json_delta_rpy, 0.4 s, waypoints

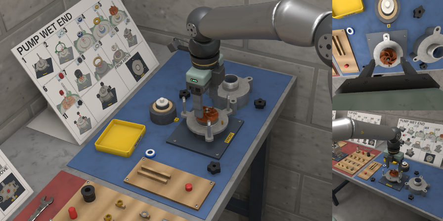R 505 -242 965, -1 1 -100, -1 -100 -1, 72. Camera 71 607 1714, 43 -65 -62, -87 -49 -8

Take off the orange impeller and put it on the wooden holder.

{"arm": {"position": {"x": 0.1, "y": -2.1, "z": -32.2}, "rotation": {"roll": -0.2, "pitch": -0.1, "yaw": 0.1}}}
